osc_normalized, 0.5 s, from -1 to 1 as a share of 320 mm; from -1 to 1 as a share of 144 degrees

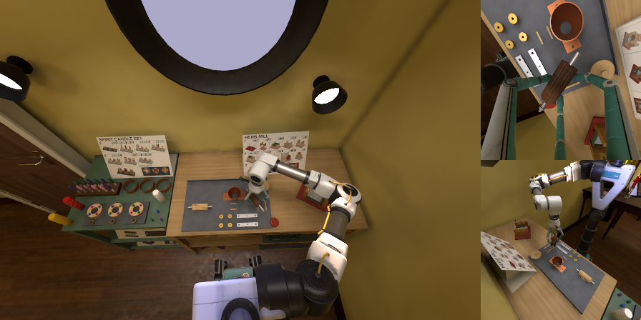R 452 -124 150, 0 0 -100, 54 -84 0, 50, tips 0 -29 200, 27 17 200, -29 15 200. Base. Camera 46 -13 1183, 54 -4 -84, -8 -100 0

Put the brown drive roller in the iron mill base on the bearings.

[0.036, -0.274, 0.020, -0.004, 0.001, -0.233, 0.60, 0.000, 0.000, 0.000, 0.000, 0.000, 0.000, 0.000, 0.000, 0.000, 0.000, 0.000, 0.000]
